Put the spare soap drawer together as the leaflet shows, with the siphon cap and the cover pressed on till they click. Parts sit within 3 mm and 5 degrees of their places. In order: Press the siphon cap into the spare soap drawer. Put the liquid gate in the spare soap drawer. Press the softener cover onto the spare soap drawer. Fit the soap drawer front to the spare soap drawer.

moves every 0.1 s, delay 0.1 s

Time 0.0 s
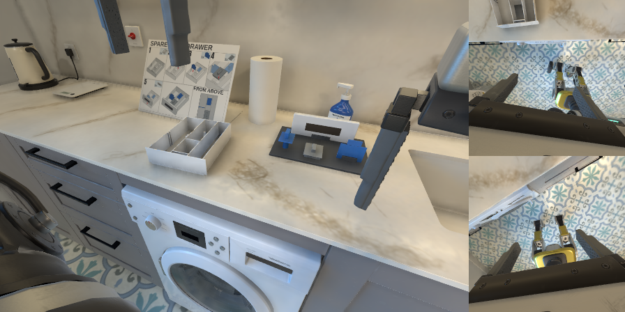C535 R540537276500600500580500439110e598496235 L474515323500600500580500440110e412485296 E537535

hold
B504500495
B514500485
B521500478
B518500481
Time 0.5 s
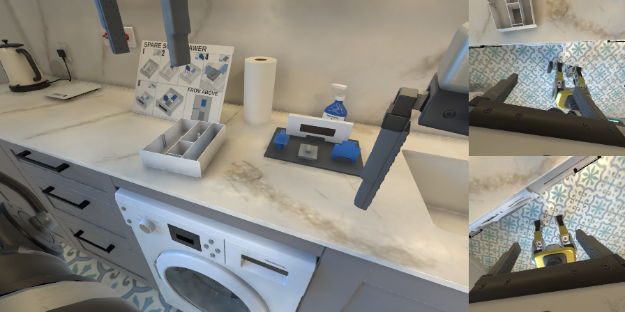C535 R540537276500600500580500439110e598496235 L474515323500600500580500440110e412485296 E537535

B508500489
B500500486
B498500474
B499500458
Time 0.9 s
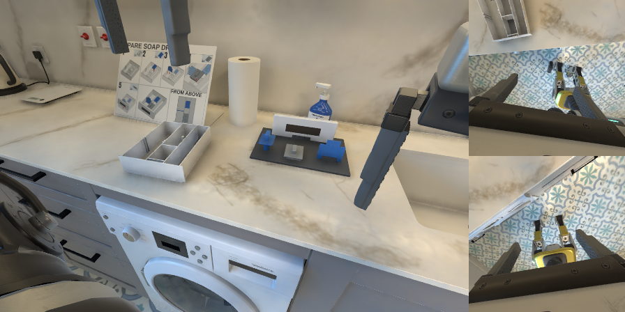C535 R540537276500600500580500439110e598496235 L474515323500600500580500440110e412485297 E537535

L503501502 B500500445
R501500500 B500500436
B500500431
R501500499 B500500430
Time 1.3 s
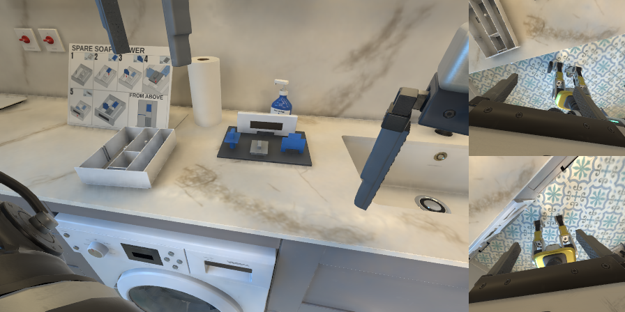C535 R540537276500600500580500439110e598496235 L474515323500600500580500440110e412485296 E537535

L501500500 B501500432
B501500437
R499500500 B500500445
L499500500 B500500457
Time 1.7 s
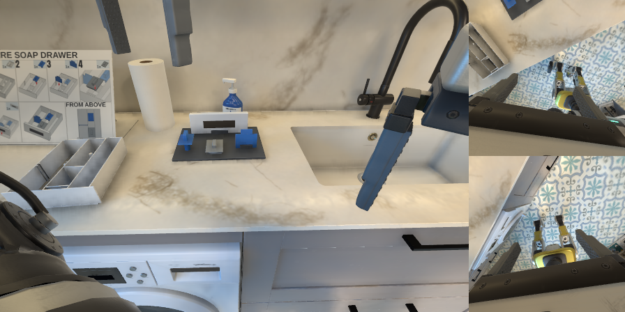C535 R540537276500600500580500439110e598496235 L474515323500600500580500440110e412485296 E537535

B500500472
L499500500 B500500487
R499500501 L498500500
hold
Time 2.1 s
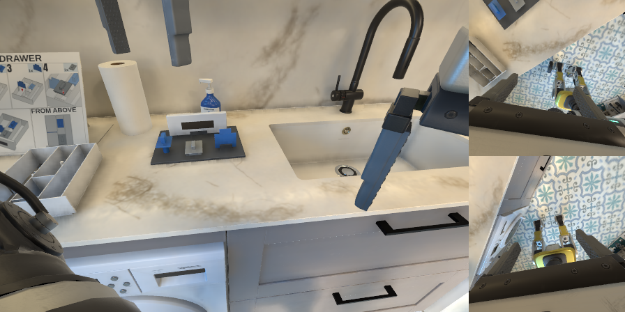C535 R540537276500600500580500439110e598496235 L474515323500600500580500440110e412485296 E537535

hold
hold
E501500
E514496
E541489
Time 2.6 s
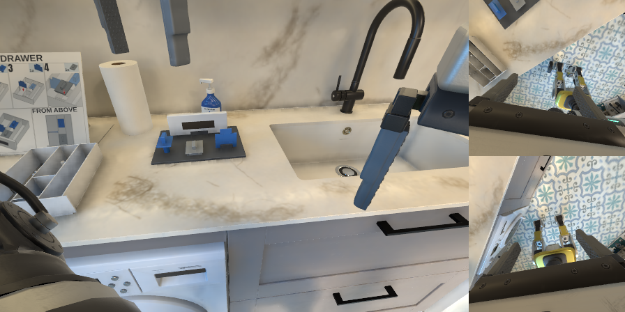C535 R540537276500600500579500439110e598496235 L474515323500600500579500439110e412485296 E538535

E573480
E596474
E599473
E581478
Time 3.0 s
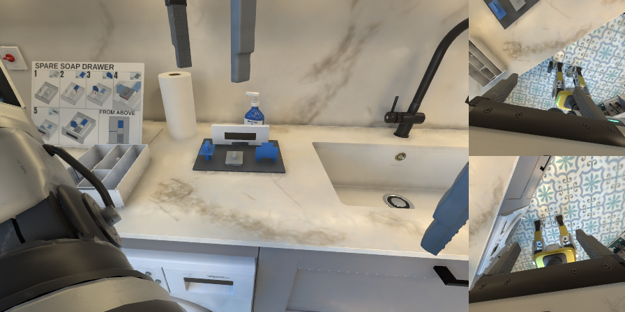C530 R552539262500600500557500418110e594497205 L503516326500600500558500418110e435487320 E555530

hold
hold
hold
hold
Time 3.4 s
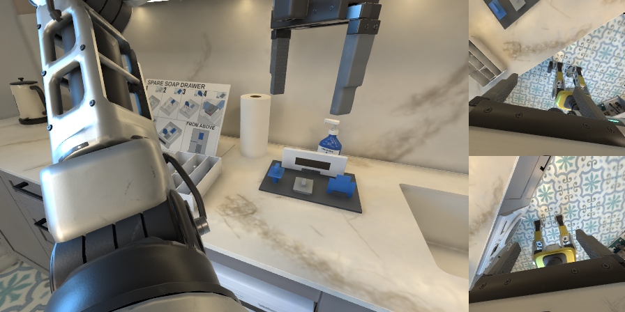C527 R557540250500600500538500408110e586498185 L523517323500600500538500408110e456488331 E568527

hold
hold
hold
L501506505500500500460
L502514511500499500460
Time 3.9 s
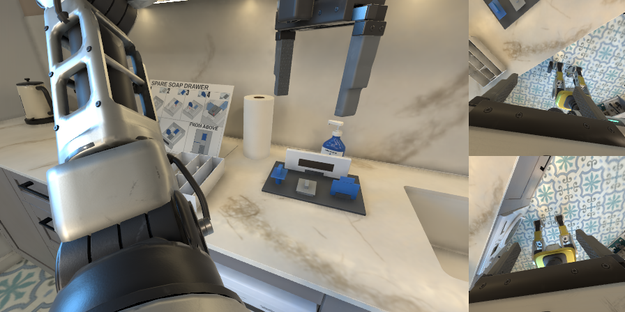C527 R557540249500600500538500407110e586498185 L524518324500600500538500407102e457489332 E568527

L504526521500495500460
L505535530500491500473
L506541538500487500500
L507543543500483500500
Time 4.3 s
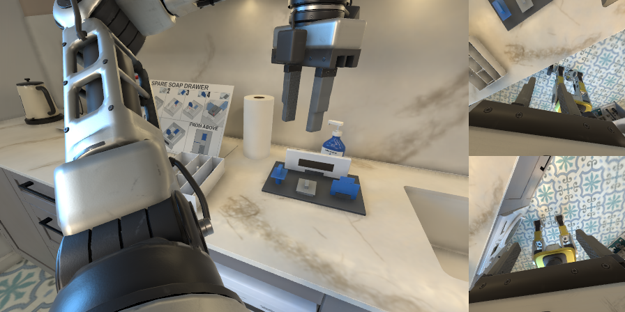C527 R557540249500600500538500407110e586498185 L526532336500600500549500413044e456496339 E568527

L508542546500481500500
L509539549501480500500e505514511
L509536552501480500500e509509509
L509532554501480500500
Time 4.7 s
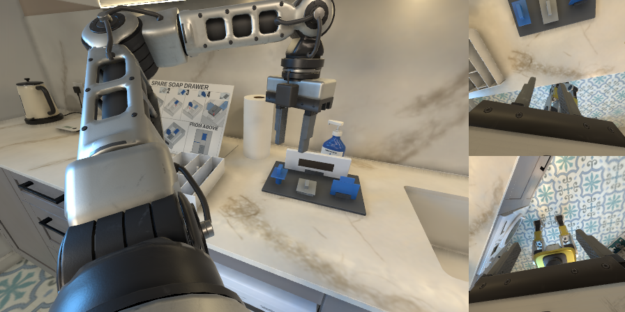C527 R557540249500600500538500407110e586498185 L529550357500600499572500431044e459503345 E568527

L509529556501480500500
L510525557501481500500
L510522557501483499500
L509519553501486499500
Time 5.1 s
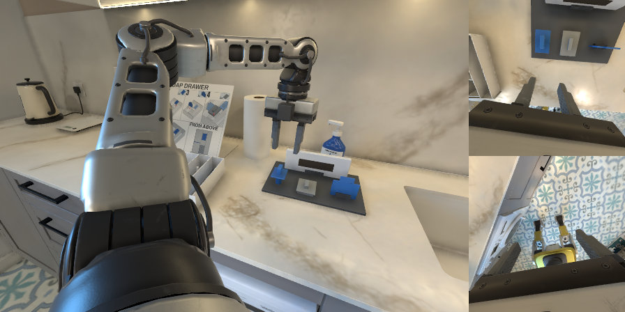C527 R557540249500600500538500407110e586498185 L533562381500600499589500454044e469505349 E568527

L507519540501491500500
L506519526501495499500
L504515513501498499500
L502511504
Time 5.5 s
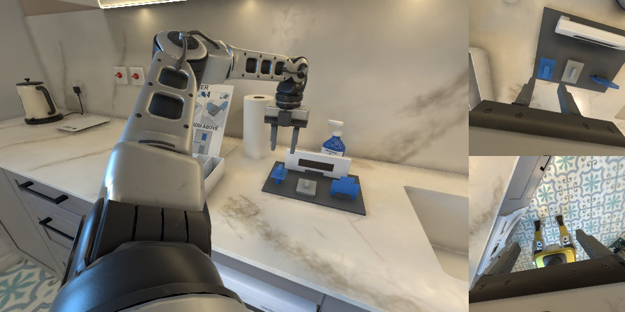C527 R557540249500600500538500407110e586498184 L535570393500600499593500462044e477508351 E568527

L501507501
L500504500
hold
hold
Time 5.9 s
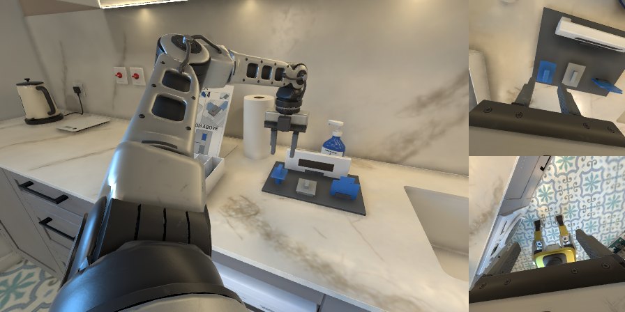C527 R557540249500600500538500407110e586498185 L535572393500600500593500462044e477509351 E568527

hold
L499508500
L499517501
L499524501
L500526500
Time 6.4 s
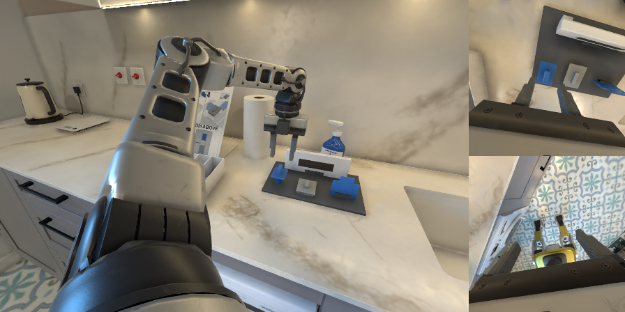C527 R557540249500600500538500407110e586498185 L535577394500600500593500462044e477511352 E568527

L499523499
L500517500
L500510500
L500504500
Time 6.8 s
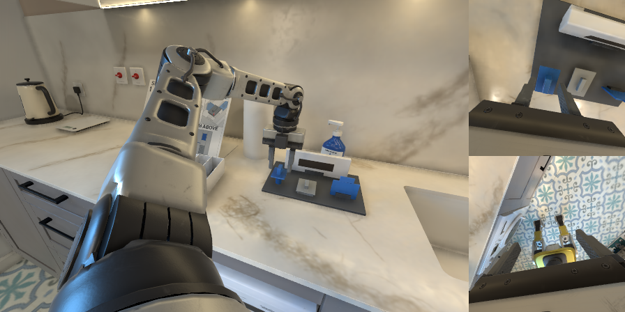C527 R557540249500600500538500407110e586498185 L535586394500600500593500462044e478513353 E568527

L500502500
hold
hold
L500499500500500500460
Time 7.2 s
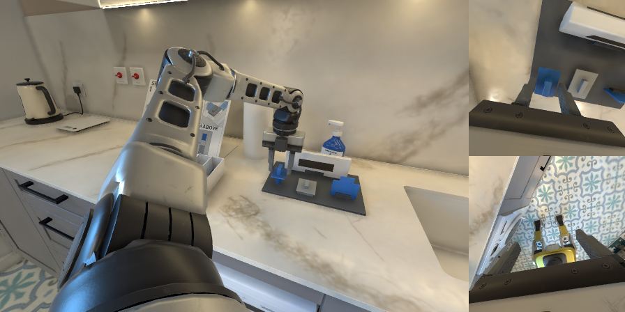C527 R557540249500600500538500407110e586498185 L535586394500600500593500462044e478514353 E568527

L500499500500500500460
L500500500500500500460
L500500500500500500485
hold
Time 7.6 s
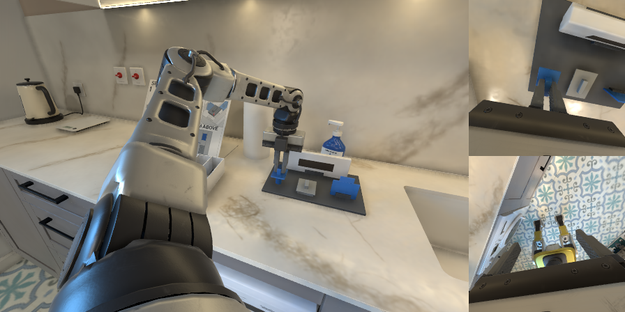C527 R557540249500600500538500407110e586498185 L535586394500600500593500462011e478514353 E568527

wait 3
L500494500
L500486500
L499477500
L495473501
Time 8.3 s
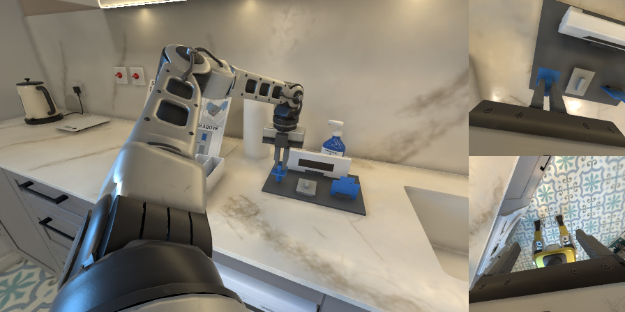C527 R557540249500600500538500407110e586498185 L535581394500600500593500462011e477512353 E568527

L482475503
L469480506
L458485507500499500500
L452488508e463509495
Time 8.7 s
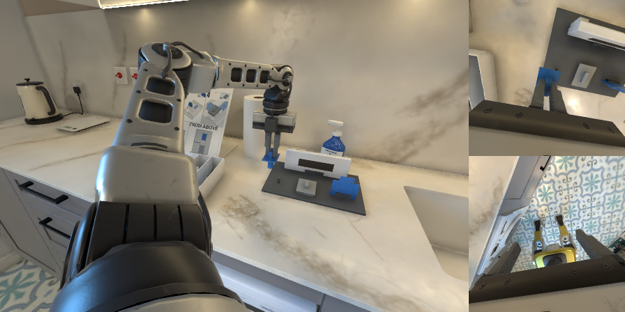C527 R557540249500600500538500407110e586498185 L523571396501600500593499463011e465513351 E568527

L451491508500499501500e466506492
L451492508500499501500e470501490
L450493508500498501500e473495487
L449493509
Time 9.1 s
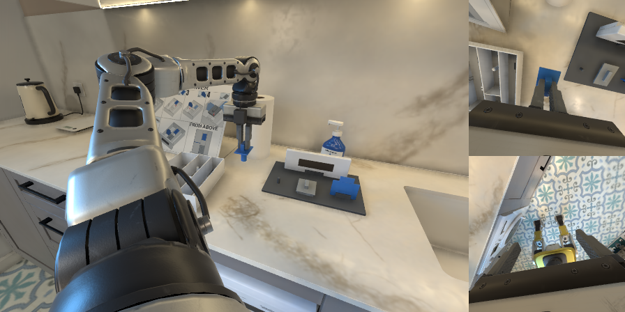C527 R557540249500600500538500407110e586498184 L502568399501600500593499464011e452514347 E568527

L448493509500498501500
L449493509
L451496509500499501500
L456500508
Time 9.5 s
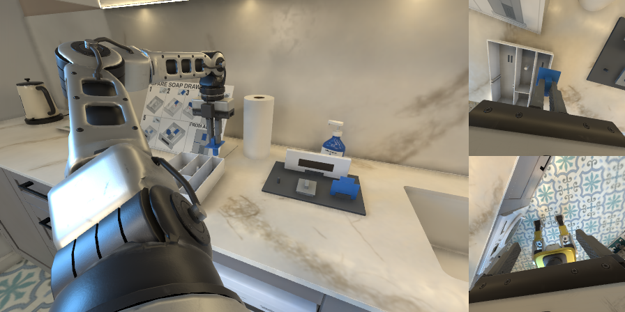C527 R557540249500600500538500407110e586498185 L480565403501600500594500466011e443511341 E568527

L467507506
L479512504500499500500
L490514502
L497511500
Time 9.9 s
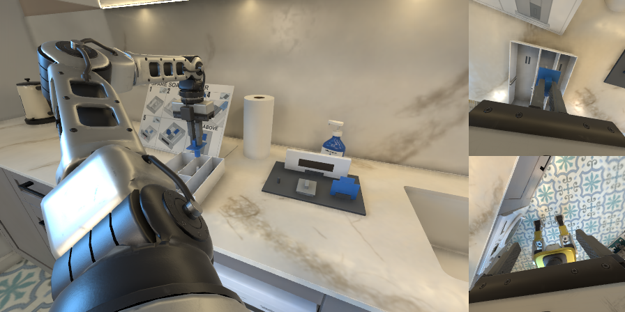C527 R557540249500600500538500407110e586498185 L470569405501600500594500467011e440512339 E568527

L501507499
L501503500
hold
L500501500
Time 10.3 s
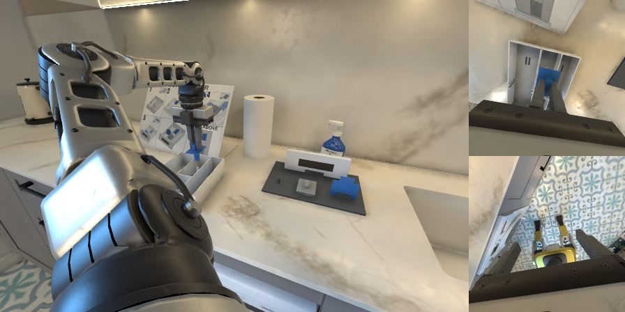C527 R557540249500600500538500407110e586498185 L470571405500600500594500467011e440512339 E568527

hold
L500500500
hold
L500502500
L500504500
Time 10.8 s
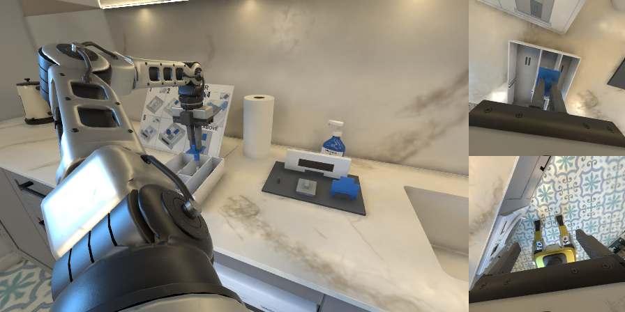C527 R557540249500600500538500407110e586498185 L470572405500600500594500467011e440512339 E568527

L500506500
L500506500
L500506500
L500505500
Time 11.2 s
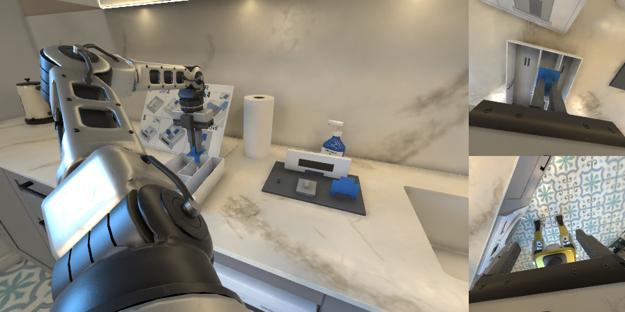C527 R557540249500600500538500407110e586498185 L470574405500600500594500467011e440513339 E568527

L499505500
L499505500
L500506500
L500506500
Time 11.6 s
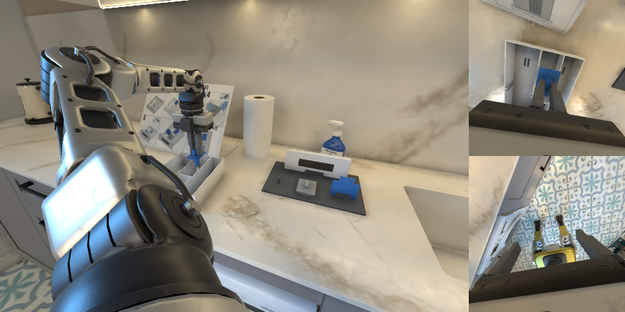C527 R557540249500600500538500407110e586498185 L469577405500600500594500467011e440513340 E568527

L500505500
L500505500
L500506500
L500506500
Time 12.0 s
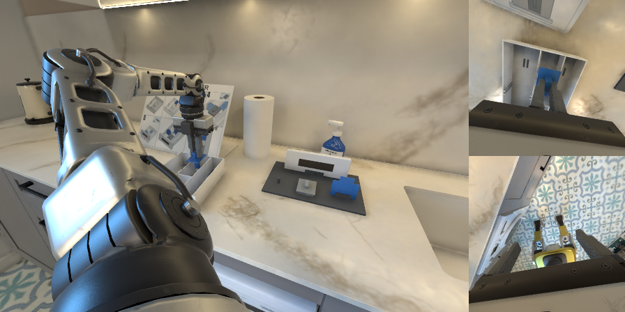C527 R557540249500600500538500407110e586498185 L469579405500600500594500467011e440514340 E568527

L500506500
L500506500
L500506500
L500505500500500501500
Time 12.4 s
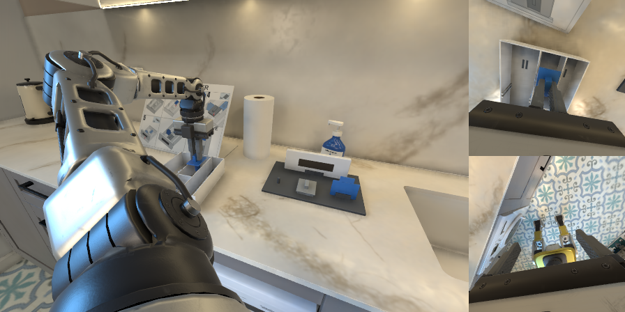C527 R557540249500600500538500407110e586498185 L469582405500600500594500467011e440515340 E568527

L501505500
L500506500
L500506500
L500505500
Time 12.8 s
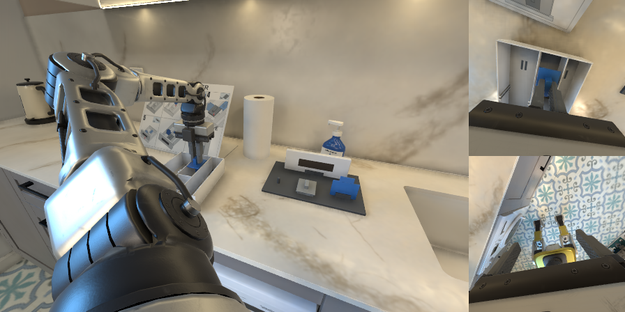C527 R557540249500600500538500407110e586498185 L470584405500600500594500467011e440515341 E568527

L500505500
L500506500
L500506500
L500505500
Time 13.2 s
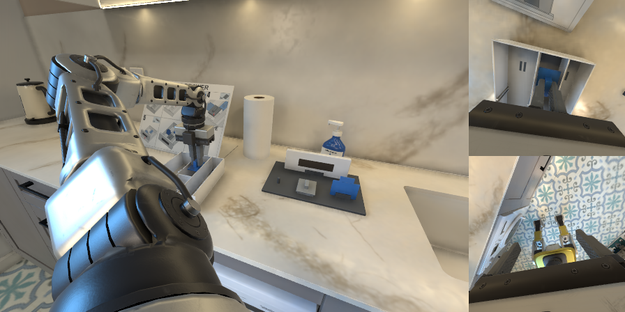C527 R557540249500600500538500407110e586498185 L470586405500600500594500467011e440516341 E568527

L500507500
L500510500
L500512500
L500512500
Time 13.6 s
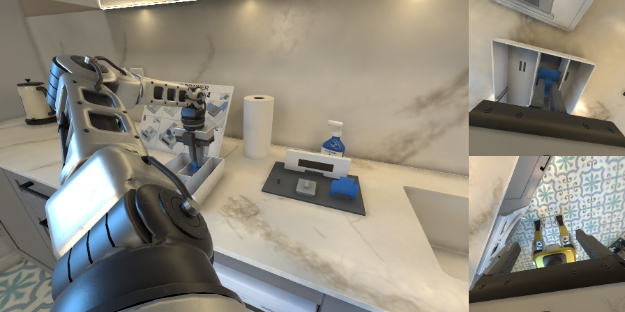C527 R557540249500600500538500407110e586499185 L469587406500600501595500467011e440516342 E568527

hold
L500502502500500500500
L500502501
L500502501500500500500
hold
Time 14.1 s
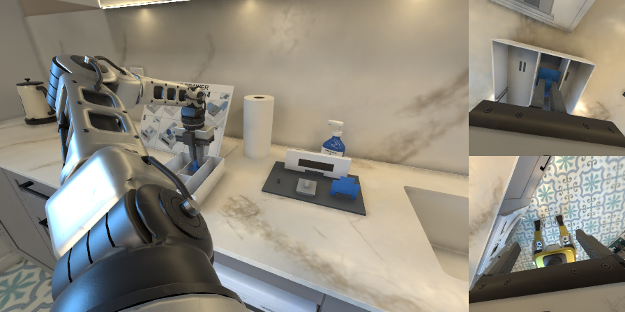C527 R557540249500600500538500407110e586498185 L470587405500600500595500467011e440516341 E568527

hold
hold
L500500500
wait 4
L500500500500500500510
L500500500500500500509
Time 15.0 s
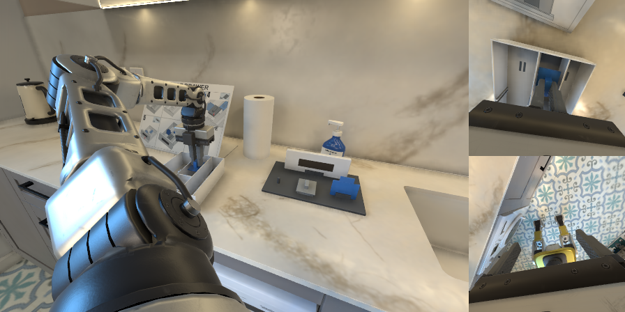C527 R557540249500600500538500407110e586498185 L470587405500600500595500467019e440516341 E568527

hold
hold
L500497500
L500490499
L501483498500500500518
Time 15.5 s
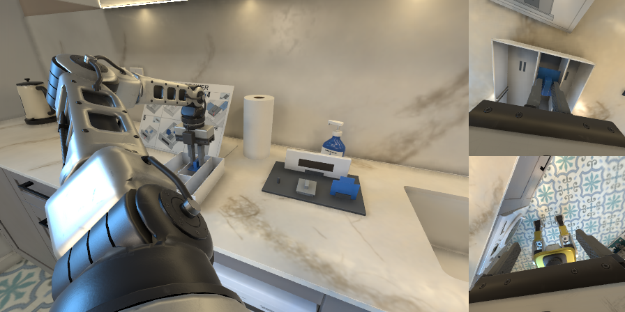C527 R557540249500600500538500407110e586498184 L470585405500600500595500467020e440515341 E568527

L505479498
L517480495500497500500
L533483491500493500500
L547488487500487500500
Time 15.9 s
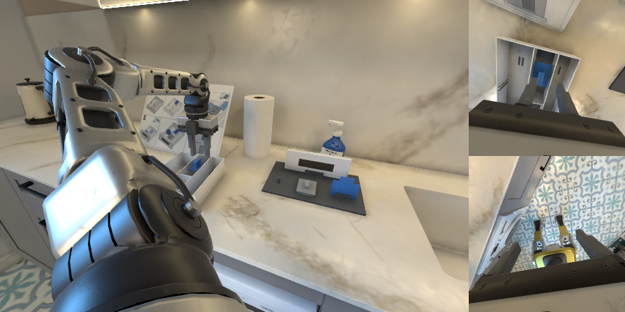C527 R557540249500600500538500407110e586498185 L477576403500600501596500472038e441513340 E568527

L556492485499479500500
L561494484499474500500
L562495484500471500500
L557496484500472499500
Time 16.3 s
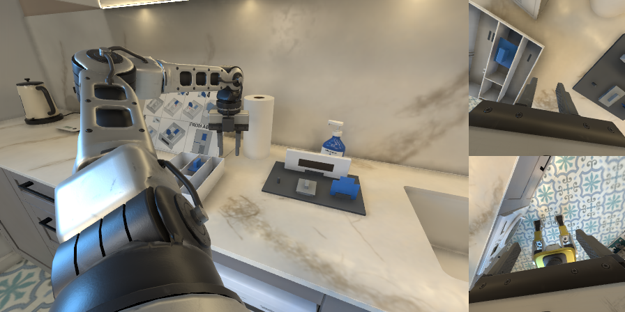C527 R557540249500600500538500407110e586498185 L503573396499600500600501508038e450515347 E568527

L549497487500476499500
L544497489500479499500e527499510
L544497489500478499500e532482504
L549495487501477499500e540471499
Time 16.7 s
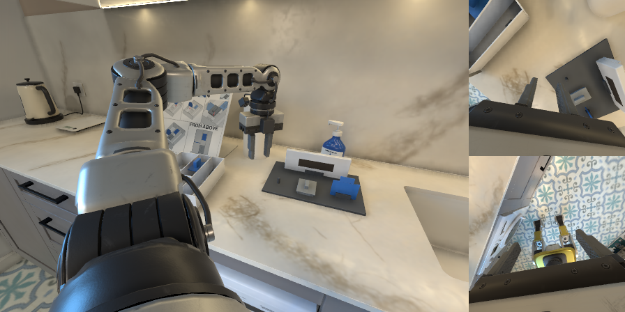C527 R557540249500600500538500407110e586498184 L523572390499600499591501541038e463514351 E568527

L554495486501476499500
L558496485500473499500
L561496485500471499500
L563496484500471498500
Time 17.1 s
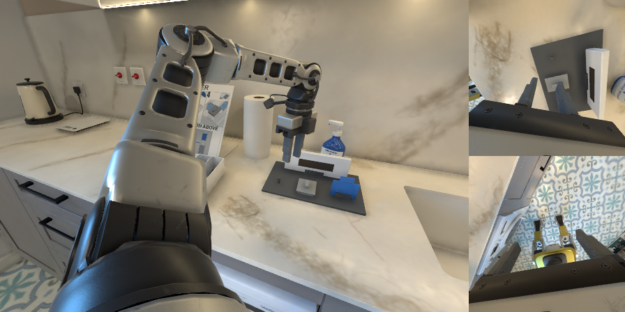C527 R557540249500600500538500407110e586498185 L547571384499600499568501574038e486504349 E568527

L563498484501473498500
L559500485501479499500
L552503486500485499500
L538509490500492499500
